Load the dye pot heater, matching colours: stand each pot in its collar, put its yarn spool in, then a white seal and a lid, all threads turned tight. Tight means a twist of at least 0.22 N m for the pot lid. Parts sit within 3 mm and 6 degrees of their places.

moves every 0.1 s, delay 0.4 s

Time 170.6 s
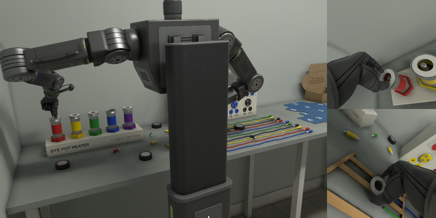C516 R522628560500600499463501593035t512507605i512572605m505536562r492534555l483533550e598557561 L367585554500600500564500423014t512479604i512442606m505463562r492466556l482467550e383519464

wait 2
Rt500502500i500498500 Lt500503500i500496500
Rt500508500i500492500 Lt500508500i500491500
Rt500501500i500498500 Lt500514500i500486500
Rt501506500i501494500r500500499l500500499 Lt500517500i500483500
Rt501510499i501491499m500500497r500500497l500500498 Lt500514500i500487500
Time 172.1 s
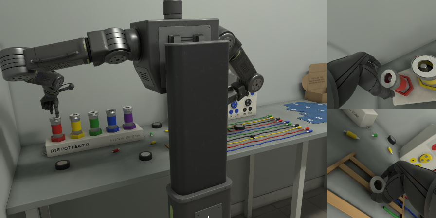C516 R522628560500600499463501593026t513513604i512566605m505536559r492534552l482533548e598557561 L367585554500600500564500423045t512500604i512421605m505463563r492466556l482467550e383518463

R476466524500493500500 L521509447500493500500
R468463532500491500500m500501499r500501498l500501498 L522524446500493499500
R460462536500489500500 L520540450500493499500
R456461536500488500500e473490531 L519549456500494499500
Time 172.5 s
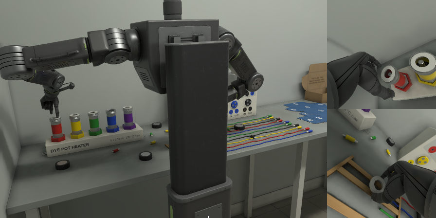C516 R521624560500600500462500592026t512513604i512566605m505536555r492534550l483533546e599555562 L369583549500600500566500425045t512500604i512421605m505463563r492466556l482467550e383516459

R454461534500487500500e469489532 L517554460499495500500
R452460532501487500500e466489531 L516556462499495500500
R450461528501487501500m500501499r500501499l500501500e463489529 L516555464500495500500
R448461525501487501500 L515552466500495500500
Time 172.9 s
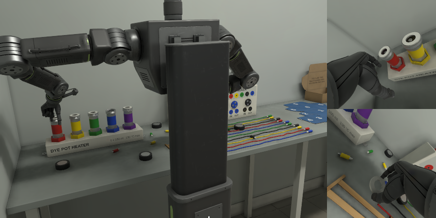C516 R511612570500600500453500588026t512512604i512566605m505537553r492535548l482534544e594552569 L376589532500600501572500431045t512500604i512421605m505463563r492466556l482467550e386511449

R446462520500486501500 L513542472500496500500
R444462516500485501500e451477530 L509531479
R442464512500485501500e448463533 L505517487
R440467508500485501500e444453532
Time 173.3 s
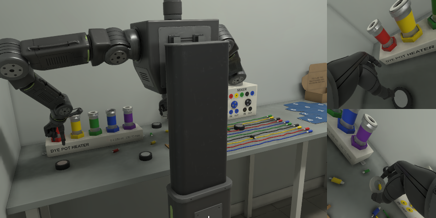C516 R495599581501600500440500580026t512513604i512566605m505538553r492535547l482534543e583549579 L382608519500600500577500436045t512500604i512421605m505463563r492466556l482467550e386514449

R438475503500485500500e442463522
R436484499500485500500e440479510
R434494493500485501500e440493500
R434501488501485501500e440499494
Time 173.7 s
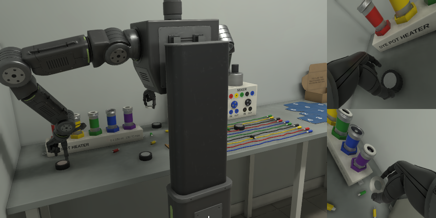C516 R475587586500600500428500569027t512513604i512566605m505538552r492536547l482535543e566542589 L385621512500600500579500438045t512500604i512421605m505463563r492466556l482467550e386519451

R437506484501486501500e441505488
R442509482501487501500e447509484
R454510483500490501500
R468511487500493502500 L502499500
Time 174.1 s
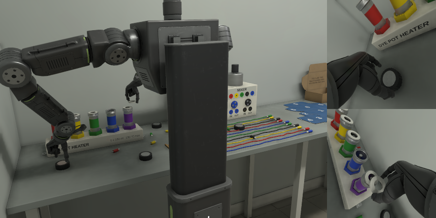C516 R453580586501600500417501555027t512513604i512566605m505538552r492536547l482535543e546532594 L385621511500600500579500438045t512500604i512421605m505463563r492466556l482467550e386519451

R484508492
hold
hold
hold
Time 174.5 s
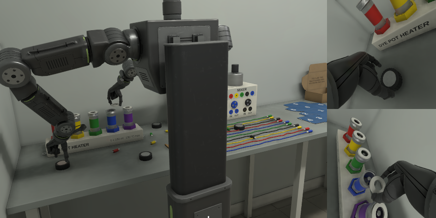C516 R433583580501600501409501542027t512513604i512566605m505538552r492536547l482535543e528534589 L385621511500600500579500438045t512500604i512421605m505463563r492466556l482467550e386519451

R501500499500500500500
hold
hold
hold
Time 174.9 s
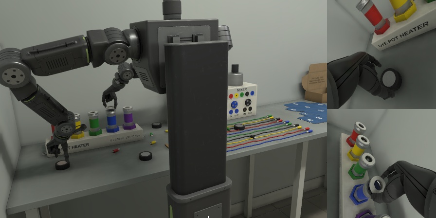C516 R428585578500600500408500539027t512513604i512566605m505538552r492536547l482535543e524535587 L386621511500600500579500438045t512500604i512421605m505463563r492466556l482467550e386519451

Lt500502500i502497500m499500509
Lt500506500i505493500m499491527
Lt500509499i506491499m499467540
Lt500508499i506493499m501450533
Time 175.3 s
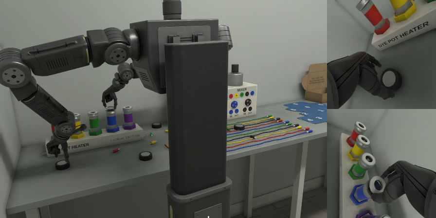C516 R428585578500600500408500539027t512513604i512566605m505538552r492536547l482535543e524535587 L385621511500600500579500438045t512500604i512421605m505463563r492466556l482467550e386519451

Lm501460516
Lm501475502
Lm500490499
hold
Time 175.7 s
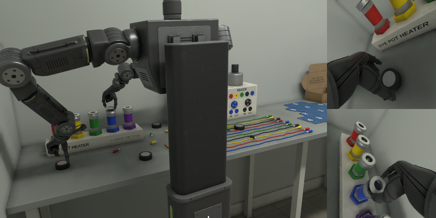C516 R428585578500600500408500539027t512513604i512566605m505538552r492536547l482535543e524536587 L386621511500600500579500438065t512507604i518413605m504447598r492466556l482467550e386519451

R502500500 L501502499t500495501i500505501m500505500
R502503501 L501506499500499500500t500491501i500511501m500506500
R503504501 L501511500i500506501
R502505501 L502514500t500494500i500504500m500505500
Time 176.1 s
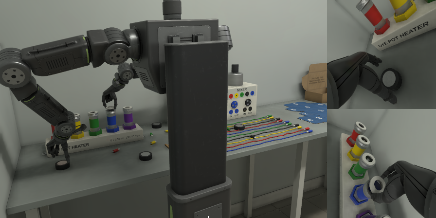C516 R428585578500600500408500539027t512513604i512566605m505538552r492536547l482535543e524536587 L386621511500600500579500438081t512510603i520411604m505412605r492466556l482467550e386519451

R502503500 L502515500t500497501m500502500
L502513499t500492501i499504500m500505500r500500498l500500498
L502509499t500498500i500499500m500501500r499500500l500500499e499506508
L501505499t500495500i500501500m500502500r500500499
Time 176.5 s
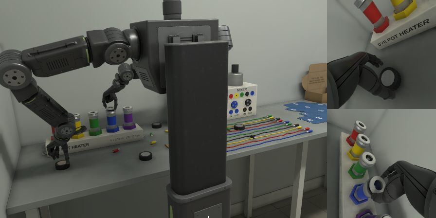C516 R429586579500600500408500539027t512513604i512566605m505538552r492536547l482535543e524536587 L385623511500600500579500439071t513502604i520419606m505417605r492466556l482467550e386521452

L501501500t500503499r500500501l500500501
Li500501500
hold
Lt500502500
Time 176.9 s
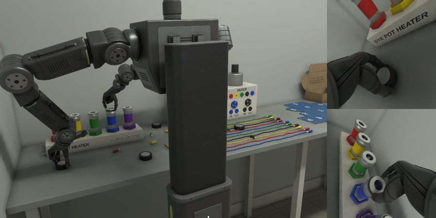C516 R429587579500600500408500539027t512513604i512566605m505538552r492536547l482535543e524536587 L386628511500600500579500439063t513497605i520421606m505421605r492467555l482467549e386524454

hold
hold
L501499500
R502499499
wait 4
R501499499
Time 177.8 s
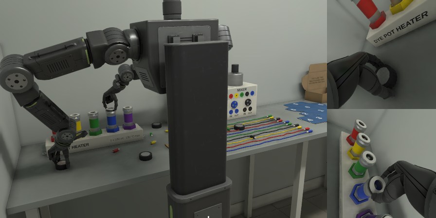C516 R429587579500600500408500539027t512513604i512566605m505538552r492536547l482535543e524536587 L386628511500600500579500439066t512500604i520422606m505421605r492467556l482467550e386524455

hold
hold
hold
R500499500
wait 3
R502499499t501510499i501491499
Rt500503500i500497500
Rt500499500i500501500
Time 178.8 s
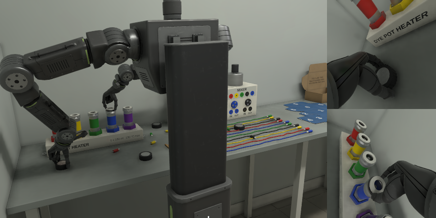C516 R428587579500600500408500539027t512513604i512566605m505538552r492536547l482535543e524536587 L386628511500600500579500439066t512500604i520422606m505421605r492467556l482467550e386524455

Rt500499500i500501500
Rt500498500i500502500
Rt500498500i500502500
Rt500496500i500504500
Rm500499502r500500501l500500501
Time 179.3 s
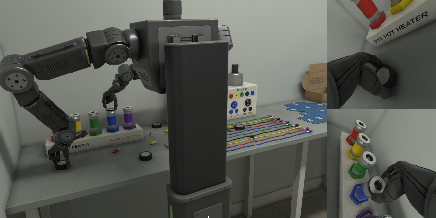C516 R428587579500600500408500539029t512511604i512567605m505538552r492536547l482535543e524536587 L386628511500600500579500439066t512500604i520422606m505421605r492467556l482467550e386524455

Rm500498506r500498505l500500503
Rm500498506r500499504l500499503
Rm500499506l501498505
Rm500500505r500500502l501498503
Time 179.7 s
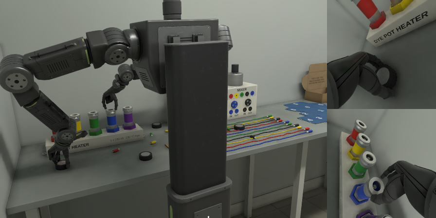C516 R428587579500600500408500539033t512508604i512570605m505538552r492536547l482535543e524536587 L386628511500600500579500439066t512500604i520422606m505421605r492467556l482467550e386524455

hold
Rr500500502l500500501
Rl500500502
Rr500500502
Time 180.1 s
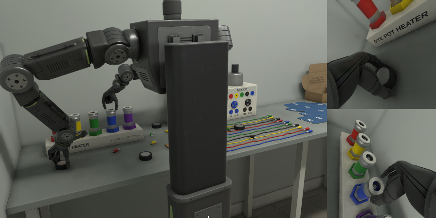C516 R428587579500600500408500539035t512507604i512572605m505536559r492535551l482534547e524536587 L386628511500600500579500439066t512500604i520422606m505421605r492467556l482467550e386524455

hold
Rr500500502 Lt500494500i500504500m500506500
Lt500489500i500510500m500511500
Lt500488500i500511500m500512500
Lt500495500i500510500m500501500
Rr500499500 Lt500494500i500499500m500502499r500500499
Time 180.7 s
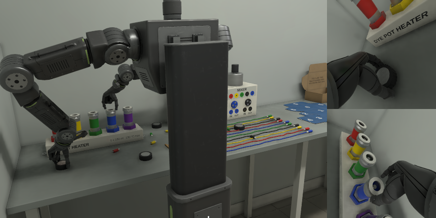C516 R428587579500600500408500539035t512507604i512572605m505536562r492534554l482533550e524536587 L386628511500600500579500439066t512500604i520422606m505421605r492467556l482467550e386524455

Lt501486499i499501500m500505499r500500498l501500498
Lt502480499i499504500m500508499r500500497
Li499506500m500509499
R503495500 L501494500t501481498i499509499m500511498r500500498l501500498
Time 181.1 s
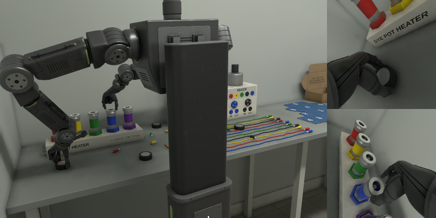C516 R428587579500600500408500539035t512507604i512572605m505536562r492534555l482533550e524536587 L386628511500600500579500439054t512495604i520429606m505428606r492467556l482467550e386524455

R507489500 L501486501t500482498m500512498r500500498
R517482500500499500500 L502476504r500500498l500500498
R532479500500498500500 L503467509500499500500r500500498l500500498
R547478501500497500500 L504459518500497500500
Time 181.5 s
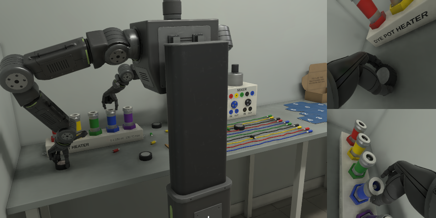C516 R428587579500600500408500539035t512507604i512572605m505536562r492533555l482533550e524536587 L386628511500600500579500439053t513492605i520427606m505427605r492467553l482467548e386524455

R560480502500496500500e555488517 L504451530500495500500r500500498l500500498
R566483503500495500500 L505447539500494500500
R568487503499495499500 L504444544500494500500
R560490502499496499500 L504444545500494500500t499481498r500499499l500499499
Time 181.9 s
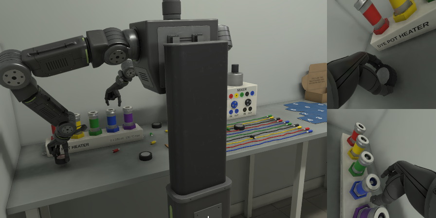C516 R434581579500600501407499538035t512506604i512572605m505536562r492533555l482533550e529535589 L386620513500600500580500439052t513493605i520428605m505428605r492467551l482467546e386521453

R548493501499497499500 L504444545500494500500
R531495500 L504446547500493500500
R517498500 L505448549500493501500
R507499500 L505459551500493500500i500508500r499499499l500499499e494507546
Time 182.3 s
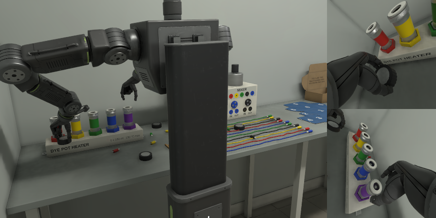C516 R456576581499600501406499533035t512506604i512572605m505536562r492533555l482533550e548531594 L386603526500600500584500445052t513493605i520428605m505428605r492467549l482467544e385517453

L506475552500493500500e494499555
L505490551500493500500e496490561
L504499543500494501500e499490554
L503503531501495502500t501481498r500499499e502495541
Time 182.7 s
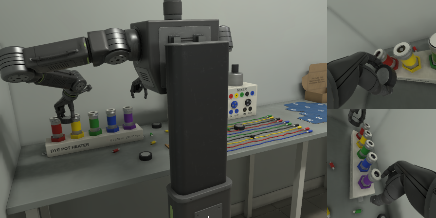C516 R465574581500600500405499531035t512506604i512572605m505536562r492533555l482533550e561529595 L387587540500600500587500451052t512493605i520428605m505428605r492466548l482466544e383518460

L502503517
hold
hold
hold
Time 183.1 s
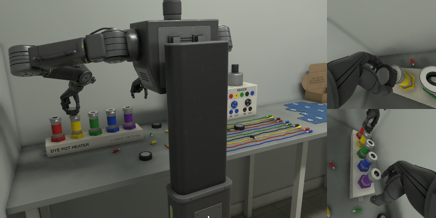C516 R466575582500600500405500531035t512506604i512572605m505536562r492533555l482533550e561529595 L388582559501600499591499459052t512493605i520428605m505428605r491465548l482465543e381517479

hold
hold
hold
L502503500
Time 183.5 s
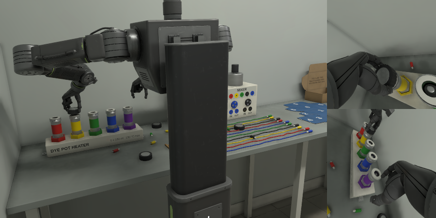C516 R466574581500600500405500531035t512506604i512572605m505536562r492533555l482533550e561529595 L388582562500600500592500461052t512493605i520428605m505428605r491464547l482465543e382517485

L502506500499500499500e501499507
L502508500e501498508
L502507499499501500500e500498504
L502505499500508500500e499497497
L502504499500515500500
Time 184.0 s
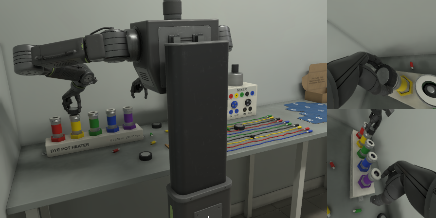C516 R466575582500600500405500531035t512506604i512572605m505536562r492533555l482533550e561529595 L388583562500600500592501461052t512493605i520428605m505428605r491464547l482465543e382517485

L501503499500521500500
L501503498500525500500t502481498i498508500
L501502499500538500500
L501501499500552500500
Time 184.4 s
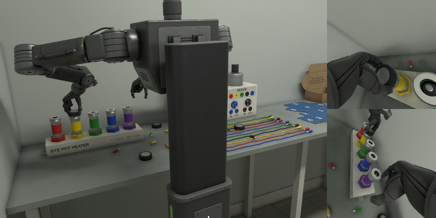C516 R466575582500600500405500531035t512506604i512572605m505536562r492533555l482533550e561529595 L388586562500600499591499459052t512493605i520428605m505428605r491464547l482465543e382516486

L502501498500562499500
L502501498500564499500
L501501498501560499500
L500501499501554499500
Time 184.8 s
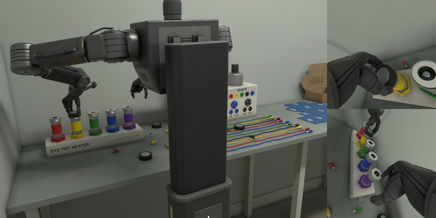C516 R466574582500600500405500531035t512506604i512572605m505536562r492533555l482533550e561529595 L388587562500600499575499434052t513493605i519428605m504428605r491464547l482465543e381516480

L500500499501549500500
L500500500501540500500
L501500499501531499500t499482498i500509500m501511499
L502500499500524499500
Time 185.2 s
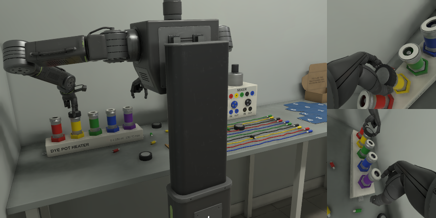C516 R466574582500600500405500531035t512506604i512572605m505536562r492533555l482533550e561529595 L388587562500600498513498401052t513493605i519428605m504428605r491464547l482465543e381513471

L502500499500521499500
L502500499500520500500e500502514
L502500499500520499500
L502500499500524500500
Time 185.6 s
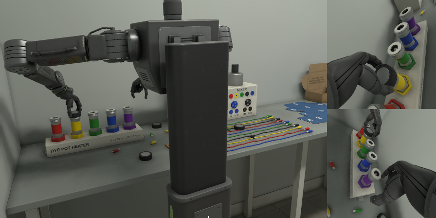C516 R466574582500600500405500531035t512506604i512572605m505536562r492533555l482533550e561529595 L388587562499600499464499407052t514493605i519428606m504428605r491464547l482465543e381513473

L501500499499538500500
L501501499499553500500t498481497
L501501500499564500500e510508555
L502500500500563499500
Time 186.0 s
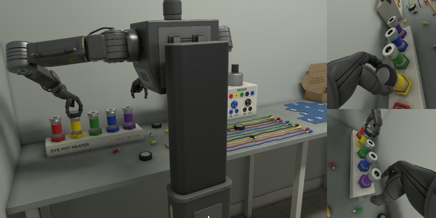C516 R466574582500600500405500531035t512506604i512572605m505536562r492533555l482533550e561529595 L388587562499600500445500416052t513493605i520428606m505428605r491464547l482465543e381514476

L502500500500544499500
L502500500499523500500
hold
hold
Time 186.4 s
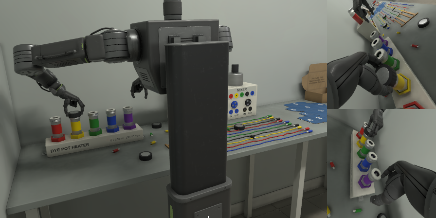C516 R466574582500600500405500531035t512506604i512572605m505536562r492533555l482533550e561529595 L388587562499600500409499458052t512493604i520428606m505428605r491464547l482465543e382517487

hold
Lt501481498
Ri501501500m500500501 L502500500500500500500
Rt500496501i502506501m499501512
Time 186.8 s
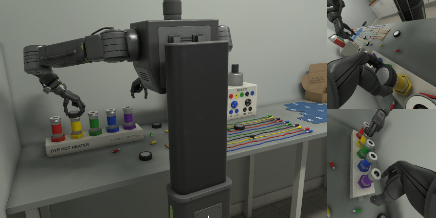C516 R466575582500600500405500531035t512506604i512572605m505536562r492533555l482533550e561529595 L388587562500600500400500495052t512493604i520428606m505428605r491464547l482465543e384518497

Rt500489500i505512500m499514531
Rt501485499i505514499m499540540
Rt501487498i506511498m501550530
Rm501535513
Rt500497499m501521501
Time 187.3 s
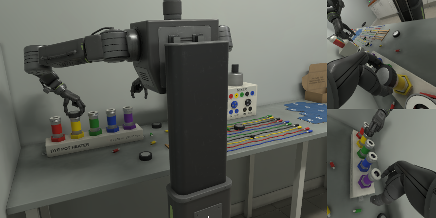C516 R466574582500600500405500531036t512506605i513573605m505536565r492533555l482533550e561529595 L388587562500600501400500496052t512493604i520429606m505428605r491464547l482465543e384518498

hold
Ri500501500
R503500500t500508501i500492501m500496500 Lt501486499i499505500m500507499
R510502501500499500500t500510501i500490501 L501499499499495501500t500496500i500502500m500502500
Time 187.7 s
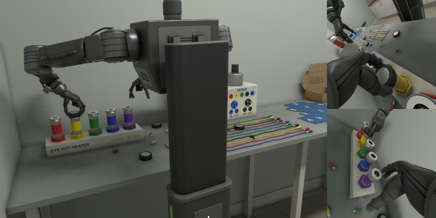C516 R466574582500600500405500531081t513491603i519588604m505581606r492533555l482533550e561529595 L388587562500600501400500496052t512493604i520429606m505428605r491464547l482465543e384518498

R521505502i500492501m500495500 L501499500499490501500t500501500i500499500m500499500
R536509504500498500500i500496500m500495500 L501499500500482500500t500501500i500498500m500499500
R549512506m500495500e549495488 L502499500500473500500t500502500i500498500m500498500e494495480
R559514507500498500500i500499500 L502499499500459500500t500502500i500498500m500498500
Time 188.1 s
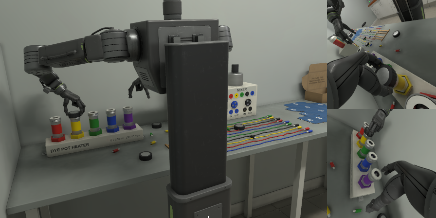C516 R466574582500600500405500531081t513491603i520588604m505588605r492533555l482533550e561529595 L388587562500600501400500496052t512493604i520428606m505428605r491464547l482465543e384518498

R564515508500498500500 L502498498500446501500t500504500i500497500m500497500
R566517508500497500500m500499500 L501499498500437500500i500498500
R565517508 L501498498501435500500r500500501l500501502e495487458
R559516507500498500500 L501498499501439500500t501500500r500501503l500501503
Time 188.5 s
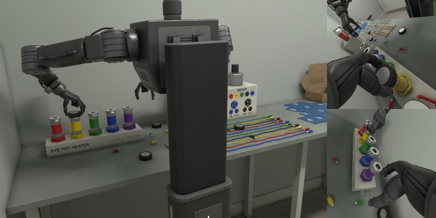C516 R475577583500600500404500529068t513500604i520578605m505581605r492533555l482533550e572529593 L388587562500600500402500479057t512495604i520426606m505426605r491464547l482465543e383517493

R553515507500498499500 L502498500501445500500r500503504l501502504
R548514507 L503499500502450499500r500501505l501501504
R547515507500498499500 L503499500502452499500l500500503
R548515507 L502499500501451500500r500500503l500500503e502514490
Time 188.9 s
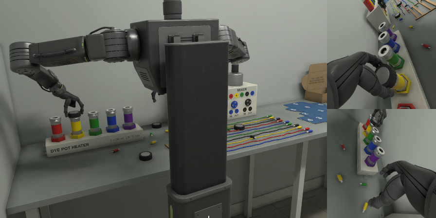C516 R497583587499600500404499527067t513500604i520579605m505579605r492533555l482533550e594526584 L388587562499600498436498423063t512499604i520424606m505424605r491464547l482465543e381514479

R552516507500498500500 L501498500501447500500r500500502
R557518508500498500500 L499498500501440501500r500500502
R561520509500498500500 L498497501502449501500
R563522509500498500500 L499498501502467502500r500500501
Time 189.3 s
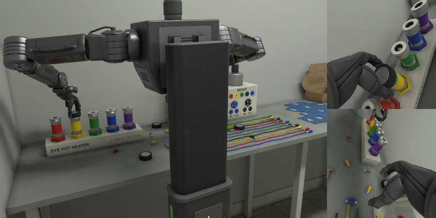C516 R514588590500600500403500525067t513500604i520579605m505579605r492533555l482533550e607521575 L388587562500600498493498400062t513498604i520424606m505423605r492466552l482467548e381511472

R564523509500498500500
R564523509500497499500
R564523508
R563523508500497499500
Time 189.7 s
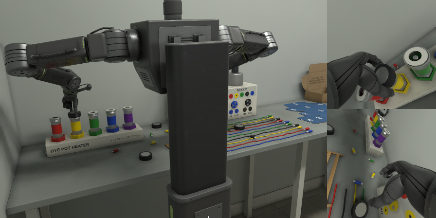C516 R529593593500600500403500523067t513500604i520579605m505579605r492533555l482533550e616516565 L388587562501600498546498411062t513498604i520424606m505423605r492466554l482467550e381516474

R563524508501497500500
R562524509501497500500
R562525509
R562525509500498500500
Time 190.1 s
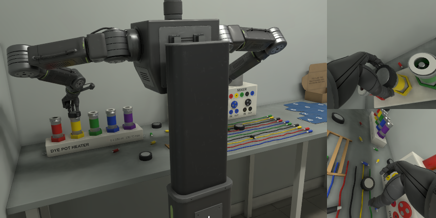C516 R553602597500600500402500520067t513500604i520579605m505579605r492533555l482533550e621512557 L388587562500600500563500422062t513498604i520424606m505423605r492466555l482467550e381517475

R554522507500498500500
R541517505501498500500
R529512503
R523510503501499499500
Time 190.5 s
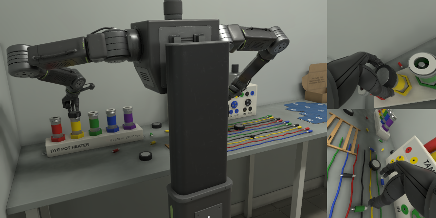C516 R575610601500600500401500517067t513500604i520579605m505579605r492533555l482533550e622512556 L388587562500600500563500422062t513498604i520424606m505423605r492466555l482467550e381517475

R522509503500499499500
R522509503
R522509502500499499500
R518507501
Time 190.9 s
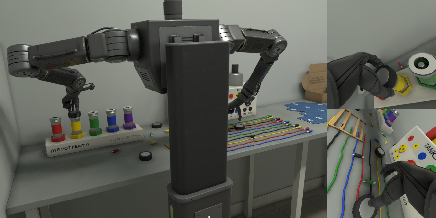C516 R590617604499600500401499515067t513500604i520579605m505579605r492533555l482533550e621515558 L388587562500600499563500422062t513498604i520424606m505423605r492466555l482467550e381517475

hold
hold
hold
hold
